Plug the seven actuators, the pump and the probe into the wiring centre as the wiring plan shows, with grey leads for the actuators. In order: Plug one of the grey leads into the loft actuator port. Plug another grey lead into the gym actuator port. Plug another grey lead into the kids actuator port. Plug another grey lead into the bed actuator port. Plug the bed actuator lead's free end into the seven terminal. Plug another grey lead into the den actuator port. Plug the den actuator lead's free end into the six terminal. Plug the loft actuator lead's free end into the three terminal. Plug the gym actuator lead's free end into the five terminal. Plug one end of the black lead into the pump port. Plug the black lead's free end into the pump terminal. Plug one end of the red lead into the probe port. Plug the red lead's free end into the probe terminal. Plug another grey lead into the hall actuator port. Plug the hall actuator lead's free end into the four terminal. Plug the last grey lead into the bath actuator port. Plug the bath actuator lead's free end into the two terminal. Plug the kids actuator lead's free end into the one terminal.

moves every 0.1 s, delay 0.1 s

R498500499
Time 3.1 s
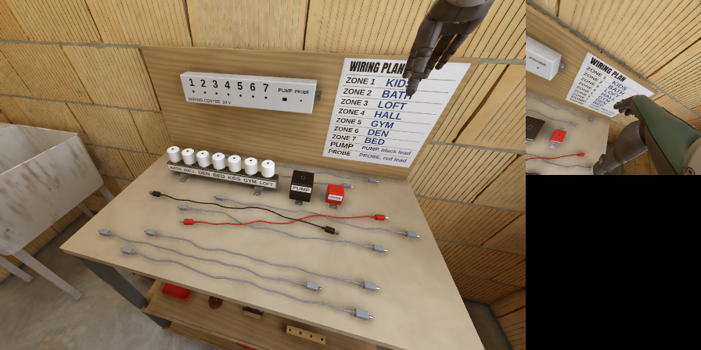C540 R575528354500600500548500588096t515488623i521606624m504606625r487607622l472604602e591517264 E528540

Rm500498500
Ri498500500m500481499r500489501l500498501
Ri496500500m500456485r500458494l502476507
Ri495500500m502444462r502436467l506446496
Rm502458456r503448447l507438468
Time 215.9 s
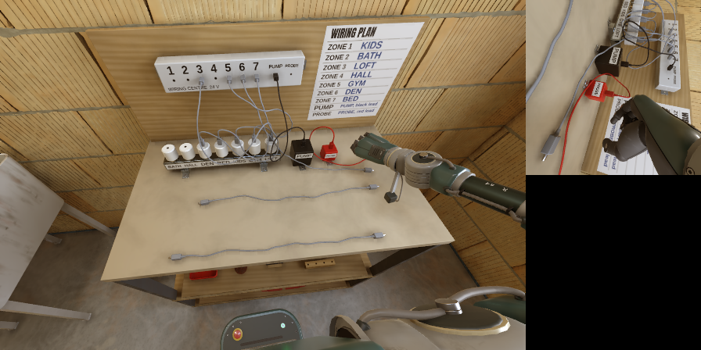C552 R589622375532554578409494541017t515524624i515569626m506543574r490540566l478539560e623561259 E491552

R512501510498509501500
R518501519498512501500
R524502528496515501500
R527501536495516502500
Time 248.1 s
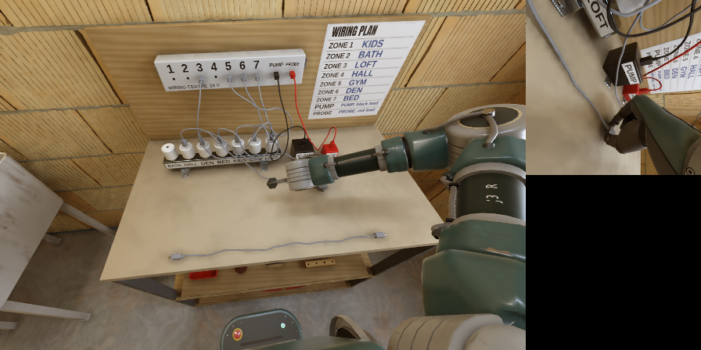C552 R552641349553584492514500599002t515534625i516559626m506544574r490540566l478539559e590556309 E491552

Rt502518493i503482493m500500497
R499491498m500500497r500500497l501501497
R499478498t502516494m500500497r500500497
R498462498500498500500t501513496i502486495m500500497l501501498
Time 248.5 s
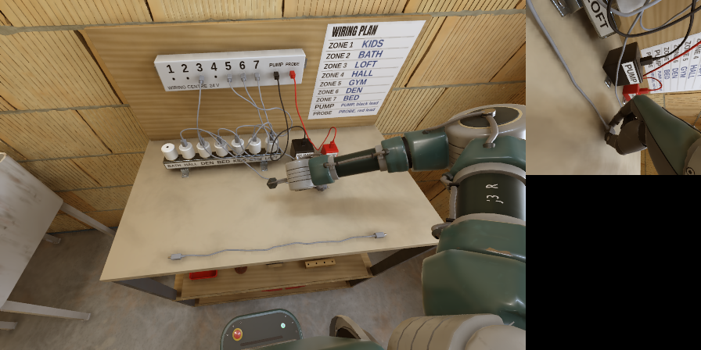C552 R552639348553584492514500599001t515535624i516559626m506544571r490540562l479539556e591554308 E491552

R494453496500496500500t501508498i502491497m500500497r500500497l500500498e510478491
R487451494500492500500t501507498m500500497l500500498e508475492
R479455492500486500500t501509497m500500497r500501498e505477493
R474461491500482500500t501509498i501492498m500500497r500501498l500501499e503480494
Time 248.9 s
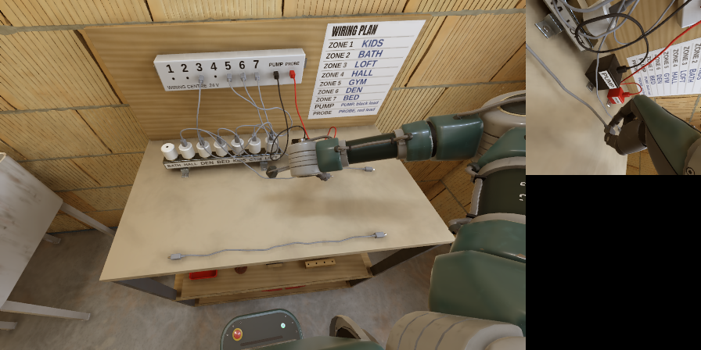C552 R548621347553585497506500600002t515534624i516558626m506544567r490540559l479540553e595545305 E491552

R473465490500481500500
R472467491500481500500r499501499
R472467492500482500500t501508498r499501500
R472469494500482500500
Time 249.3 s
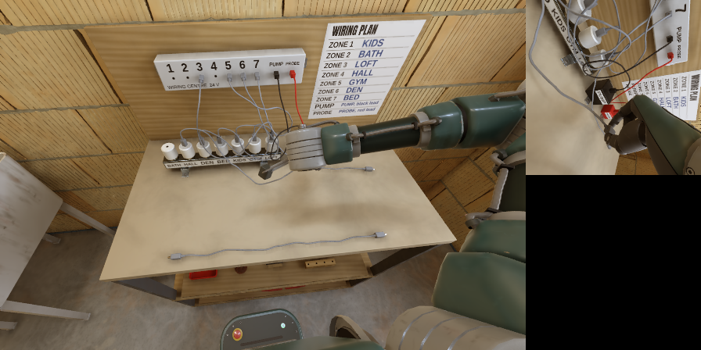C552 R537606344552585512478500598002t515535625i516559626m507544565r490541558l479541553e595537303 E491552

R472469497500481500500
R471471501499481500500e498485497
R471472503499481500500e497484497
R470473506500481500500e497486498
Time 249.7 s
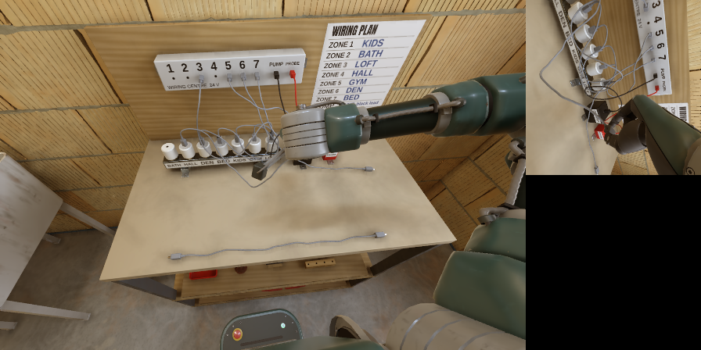C552 R525593345547585525453501588002t515535625i516559626m507544565r490542558l478541553e593531302 E491552

R470473509500481500500i501491497m500500501e498488498
R470474512500481501500
R470475515500481501500t501509497i501490497
R470476516500481501500t502511497i502489497m500500499r500501499l500500499
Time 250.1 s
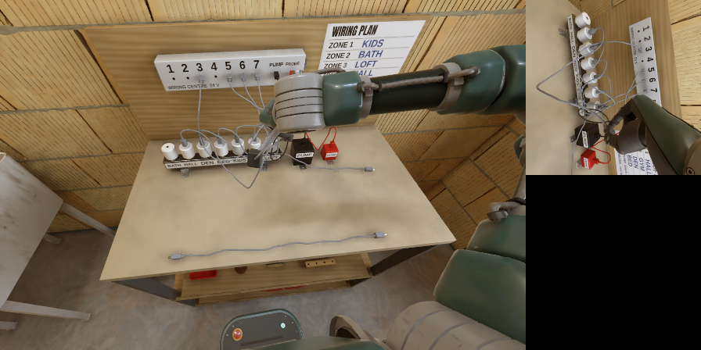C552 R513583350539585537430501572002t515535625i516559626m507544565r490542558l478541553e591527303 E491552

R469476517500481500500t502512496i502488496l500501499
R469477517501481500500t502514496i502486495m500501498r500501498
R469478518501481501500t502515495i502485494l500501499
R470479519500481501500t502516495i502484494r500501499e487496507
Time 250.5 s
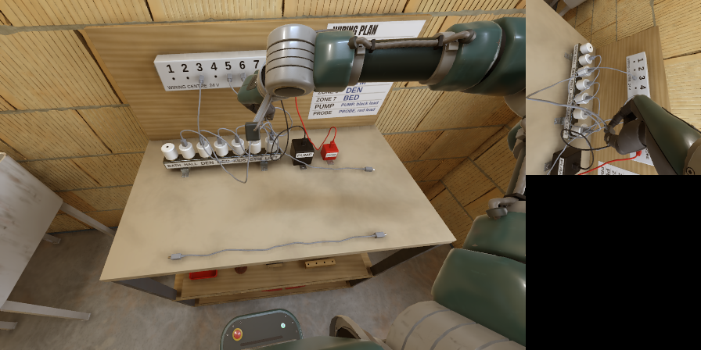C552 R500573358527584546414500550002t515535625i516558626m507545564r490542557l478542552e587524305 E491552

R470480520500481500500m500500499e484497509
R469480520500481500500e481499511
R469482521500481500500e481502512
R470482522500481501500
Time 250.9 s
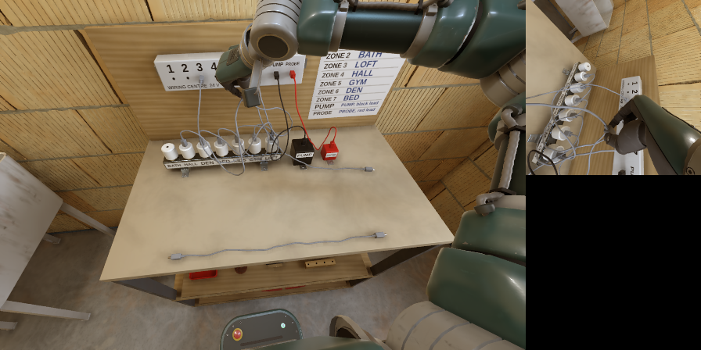C552 R487564367514585551403501525002t515535625i516558626m507545563r490543556l478542551e579523309 E491552

R470482522500481501500
R470484524501481501500
R471487526501482500500
R477496529501486500500
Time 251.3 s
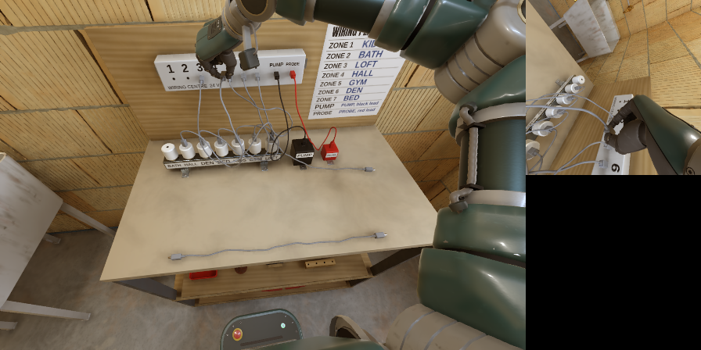C552 R473557379498585553400500496002t515535625i516558626m507545563r490543556l478542551e566528316 E491552

R484505530500491500500
R491512528500495500500e474513510
R495513523
R497509514t502515495i502486495
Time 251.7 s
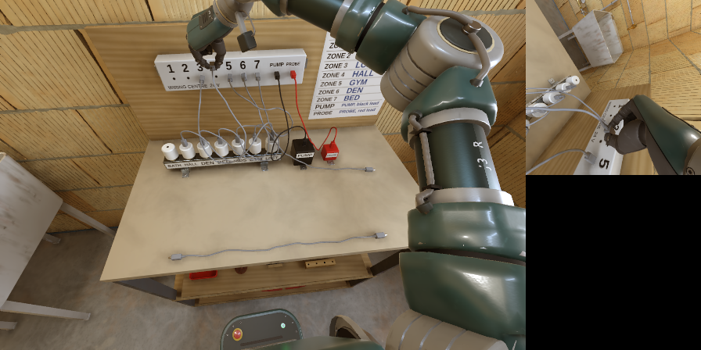C552 R468561391493585552401500487002t515535625i516558626m507545563r490543556l478542551e556533320 E491552

R498503505t502511497i502490497
Rt501508498i501493498
Rm500499501r500499501l501499501
Rm500499502
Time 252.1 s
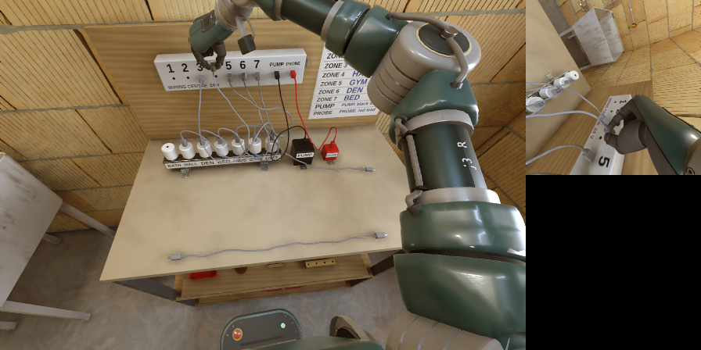C552 R468562393493585552401500487003t515534625i516559626m507545563r490543556l478542551e555534321 E491552

hold
hold
hold
hold
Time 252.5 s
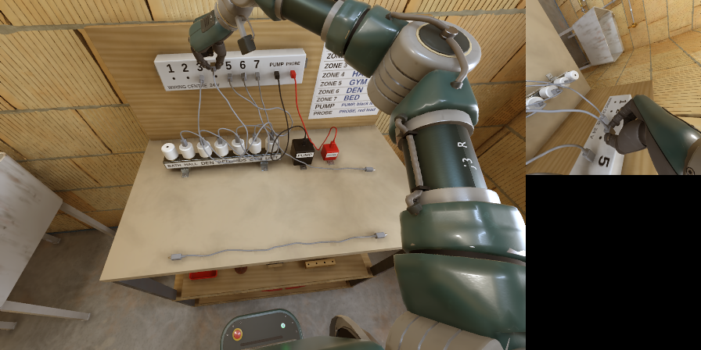C552 R468562393493585552401500487002t515534625i516559626m507544565r490542557l478541552e555534321 E491552

R499510500500501500500
R498521502499501500500
R498527503498501500500
R498523503498501500500
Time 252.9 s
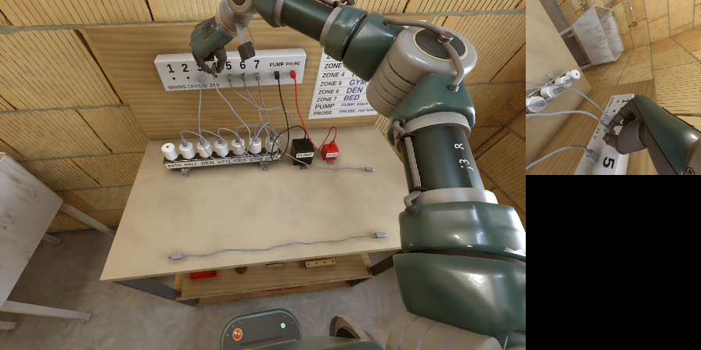C552 R468567394493585552401500488002t515534625i516559626m507544565r490542557l478541552e554537322 E491552

R498514503
R498504503
R498499504
R499499505
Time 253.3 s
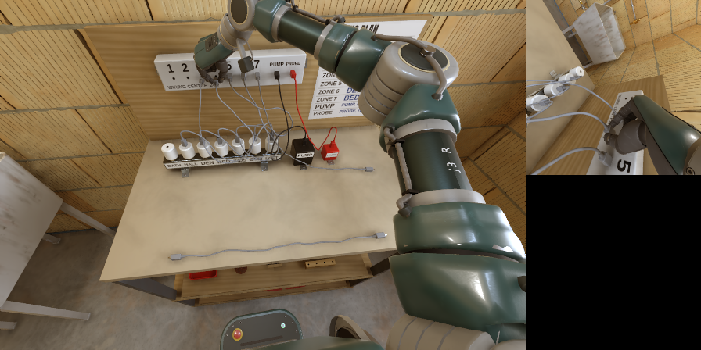C552 R467572396494586550401500488002t515534625i516559626m507544565r490542557l478541552e553540322 E491552

R499500505
R500501505
R501501505t501510497i502491497
Rt500511496i502489496m500501499
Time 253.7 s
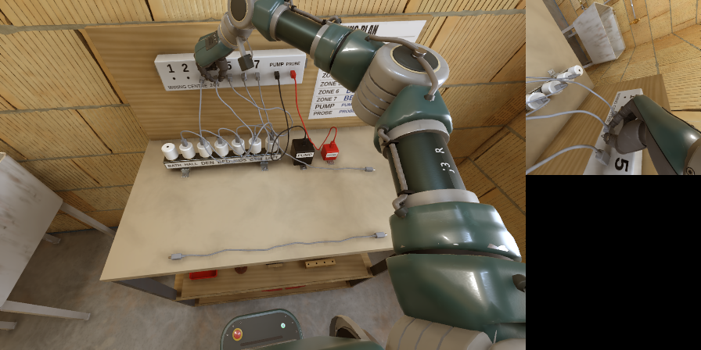C552 R467572398494586550401499488002t517534625i516559626m507544565r490542557l478541552e551541323 E491552

Rt499513496i502487496r500501499l500500499
Rt499514495i502486495
Rt499518494i502482493
R500501505t500526489i504474488
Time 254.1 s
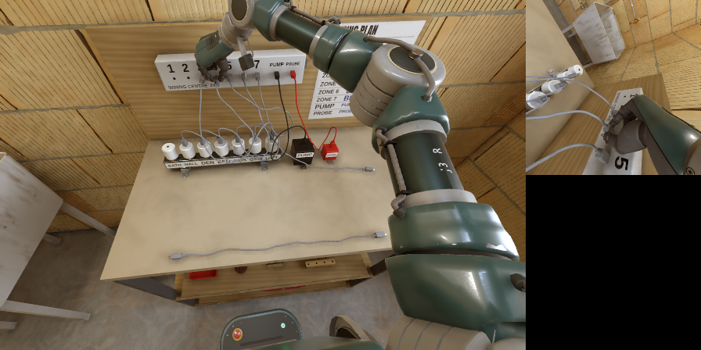C552 R467573399493586550401499488002t517535624i517559626m507545564r490543556l478541551e551541323 E491552

R501502508t501527488i505473487
R502503510i505473487m500500499l500501500
R503503511
R503502511
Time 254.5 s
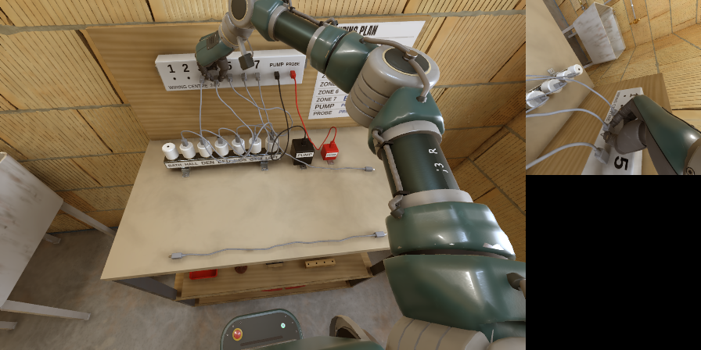C552 R467573401493586550401499487000t519537624i517559626m507545563r490543556l478542551e548542325 E491552

hold
hold
hold
R504502509
R505501510
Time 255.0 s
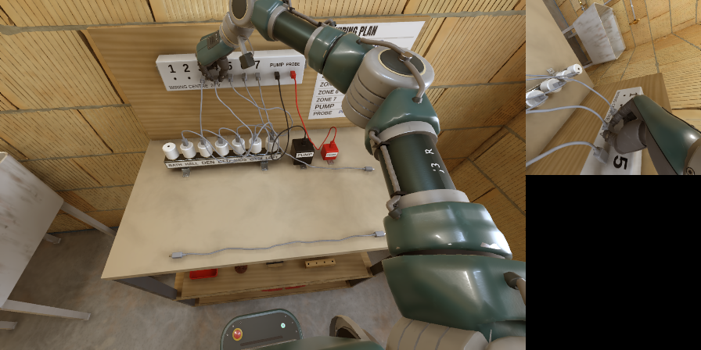C552 R467573401493586550401499487000t520537624i517560626m507545563r490543556l478542551e548542325 E491552

hold
hold
hold
R506502511t499527487i505467484
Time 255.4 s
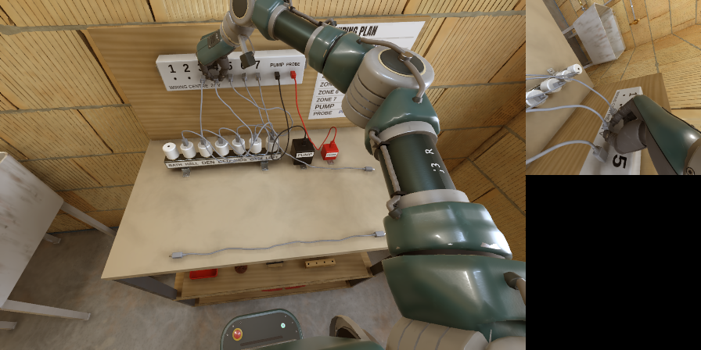C552 R467572402493587550401499487000t520538623i517560626m507545563r490543556l478542551e548542325 E491552

R507502512t499528487
hold
R506503510501502499500i506466483
hold
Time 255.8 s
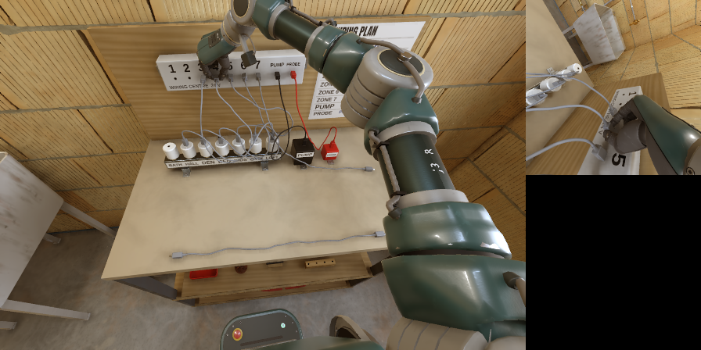C552 R468572402493586550401499487000t520538623i516560626m507545563r490543556l478542551e548542325 E491552

hold
R507504511
R508504512
hold
hold
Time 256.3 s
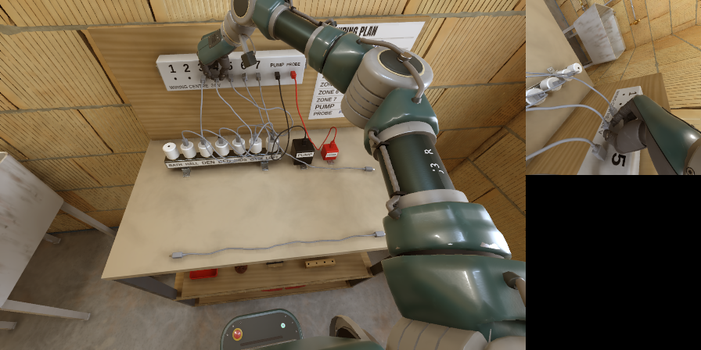C552 R468572403493586550401500487000t520539623i516561626m507545563r490543556l478542551e548542325 E491552

R504503506t499521491i504474489e502496499
R500501501t499507498i501491498e504494498
R500500501t500499500i500501500
R501500500t500499500
